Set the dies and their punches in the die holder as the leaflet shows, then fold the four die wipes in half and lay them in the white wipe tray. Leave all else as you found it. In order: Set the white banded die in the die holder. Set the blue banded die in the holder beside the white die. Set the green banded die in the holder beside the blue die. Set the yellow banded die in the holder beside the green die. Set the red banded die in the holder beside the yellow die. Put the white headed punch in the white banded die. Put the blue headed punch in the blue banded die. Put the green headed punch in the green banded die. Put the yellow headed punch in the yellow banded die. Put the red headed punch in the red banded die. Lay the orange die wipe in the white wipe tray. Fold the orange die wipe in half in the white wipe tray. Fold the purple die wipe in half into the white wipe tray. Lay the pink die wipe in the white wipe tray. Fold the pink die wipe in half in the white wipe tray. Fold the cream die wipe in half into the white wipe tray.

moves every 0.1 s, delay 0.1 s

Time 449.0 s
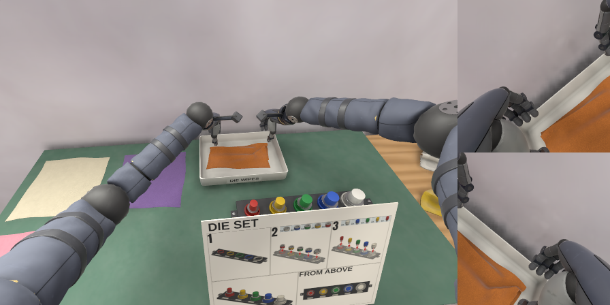C547 R538630396492600504478495597046t515516625i521577626m504577626r488578622l472580609e592551311 L491630392507600505494505400049t514485624i521421625m504421625r487420622l472418609e434598304 E500548

R501487491t500495500i500505500m500505500r500505500l500504500 L500487493t501504500i500497500m500497500r500497500l500497500
R501490494499500500500t500497500i500502500m500502500r500502500 L500489495499500500500i500497500m500497500r500497500l500497500
R500493496t500497500i500503500m500503500r500503500l500503500 L500493496499500500500
R500496498499500500500 L500496498t500501500
L500499499
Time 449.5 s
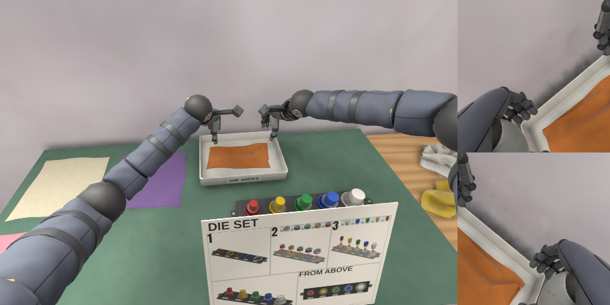C547 R539625393493600502478497597056t515511625i521582626m504582626r488583622l472585609e595548310 L490625389507600503495503400057t515489624i521417625m504417625r487417622l472414609e433598305 E500548

R500499500
hold
hold
R500501500i500499500 L500501499i500501500m500501500l500501500
R500503500t500501500i499500500m500499500r500498500l501498500 L500503500t500499500m501500500r500502500l500502500
R499506499t501506500i500498500m500498500 L500505500t500493500i500503500m500501500l500502500
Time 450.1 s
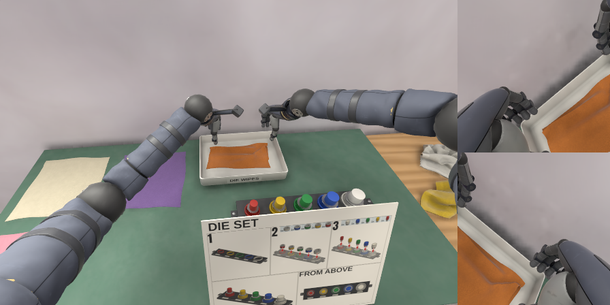C547 R539626393492600502478497597056t515511625i521583626m504582626r487583622l472585610e594548310 L491626389507600503495503400056t515489624i521418625m504417625r487417622l472415609e433598305 E500548

R499508500t500503500i500497500m500496500r500497500l500498500 L500508500t500496500i500503500m500503500r500503500l500502500
R499511500t501507499i500496499m500497499r500496500l500497500 L499511500t500493500i500504500m500502500r500504500l500503500
R499512500t501518497i500489499m500494499r500494500l500494500 L499513500t501483497i500510499m500506499r500506500l500506500
R499513500501500500500t500500499i500498500m500499500l500496500 L499514500t500497500i500504500m500505500l500504500
R499514500t500509499i500494500m500495500r500494500l500494500 L499514499501500500500t500498500i500504500r500505500l500504500
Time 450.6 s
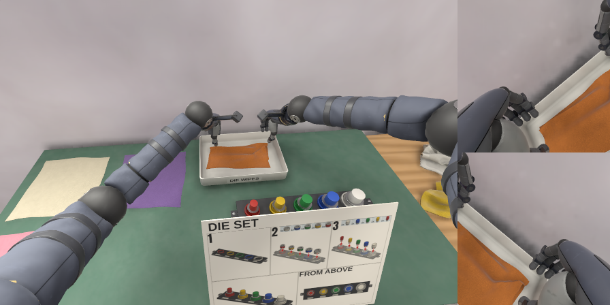C547 R538632393492600502478496597035t516525623i521574625m504577625r488577622l473579610e593552311 L490632389507600503494503400035t516475623i521427625m504423625r487423622l472422609e433600303 E500548

R499514500t499496501i500498500m500497500r500497500l500499500 L499513499i500501501m500504501l500504500
R499514500t500504500m500499500r500496500l500495500e495506502 L499513500t500499500i500504500m500504500r500505500l500504500
R500513500501501500500t501515497i500491499m500496499r500497500l500496500e496506502 L499514500t500498500i500504500m500505500r500504500l500504500
R500513500t500502500i500496500m500495500r500494500e498507500 L499514500501500500500t500497500i500502500m500501500r500505500l500505500
R499514499t500500501i500497500l500496500e496508501 L499514500t501485497i500508498m500504499r500504500l500505500
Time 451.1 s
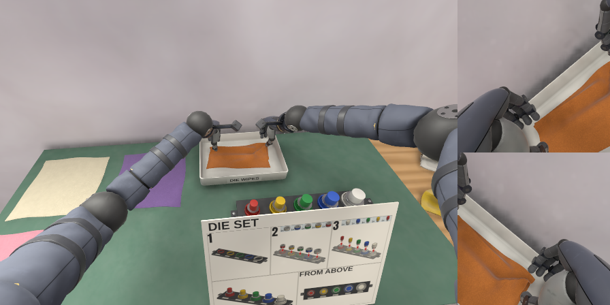C547 R538639393492600503478495598022t516532622i521567625m504572625r488571622l472573610e591555311 L490639389507600504494505400032t515477624i521430625m504428625r487430622l472427609e433603301 E500548

R499513500501500500500t499497502i500498501m500496501r500494500l500496500 L499513500t500497500i500505500m500505500r500505500l500505500
R499514500m500496500l500495500 L500514500t499499501r500504500l500504500
R499514500t500503500i500496500m500495500r500495500l500495500 L500514500t499502502i500501501m500504501r500505500l500505500
R499513501t500504500i500495500m500495500l500495500 L499513500501500500500i500504500m500505500r500504500
R500513500501500500500m500495500r500497500 L499513500t500496500i500504500m500505500r500503500l500503500
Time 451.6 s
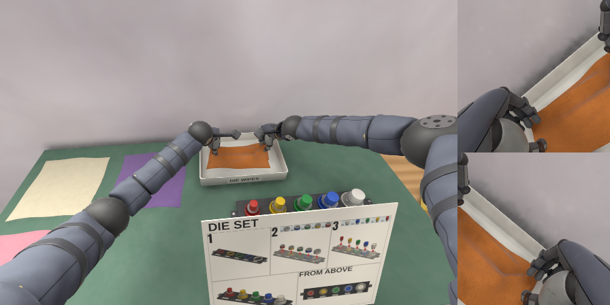C547 R537647393493600504478495597019t515530624i521564625m504565625r488563622l472566610e589561312 L490647389507600505494505400021t515471624i521436625m504434626r487437622l472435609e434605299 E500548

R499515500t500505499i500497500m500499500 L499515500t500495499i500502500m500502500
R500517500t501514496i500492498m500496499l500499500 L500517500t501485496i500506498m500503499r500501500l501501500
R500515500t500501500i500498500m500499500 L500516500t500497499i500501499m500501499
R500512501t501506498i500496498m500497499 L500512500t501490497i500506498m500504498
R500508501t499493502i500504501m500500501 L500507500t500503501i500498501m500500501
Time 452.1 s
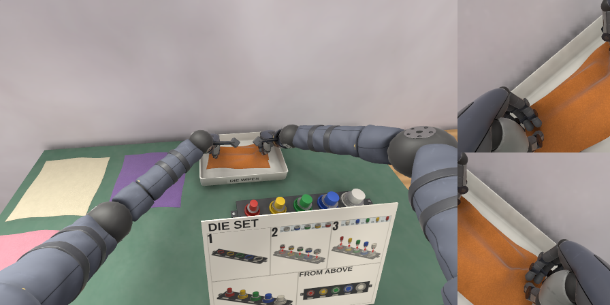C547 R537655393492600504478494597006t516538623i521558625m504561625r488561622l472564610e586567312 L489656389507600505494506400007t516462622i521441624m504439624r487439622l473436609e436607297 E500548

R500505500i500503501 L500504500t501493498i500503500m500502500
L500502499t501487495i499506498m500504499
Lt499503501i500499500m500501500
Lt499511504i500496502m500498501
hold
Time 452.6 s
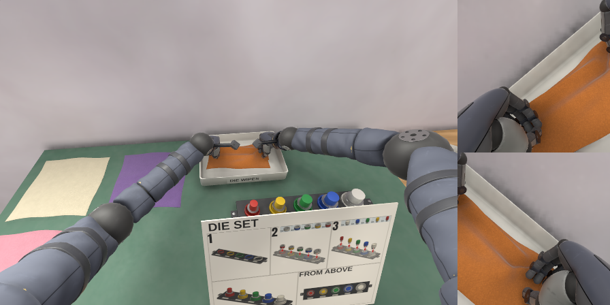C547 R537657393493600505478494597012t515533624i521561626m504561626r488561622l472564610e586568312 L489657389507600505494506400004t515460622i521442624m504441625r487439622l473436609e436607297 E500548

Li500498501
R500500500
R500501500 L500500500
hold
R500501499
R500502500
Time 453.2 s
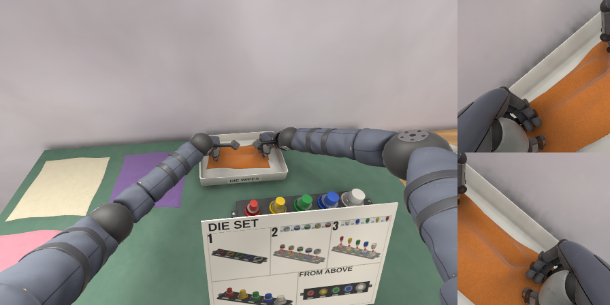C547 R537657393493600505478494597013t515533624i521561626m504561626r488561622l472564610e586568312 L489657389507600505494506400012t515467625i521440625m504439625r487439622l473436609e436607297 E500548

R500502500 L500500500
hold
R499501500
R500502500
R500502499
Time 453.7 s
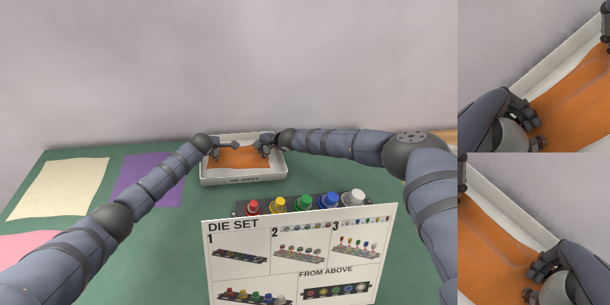C547 R537658394493600505478494597013t515533624i521561626m504561626r488561622l472564610e585569312 L489657389507600505494506400012t515467625i521440625m504439625r487439622l473436609e436607297 E500548

hold
hold
hold
R500501500t500499501 L500501500
L500503500
R500502500 L500504500
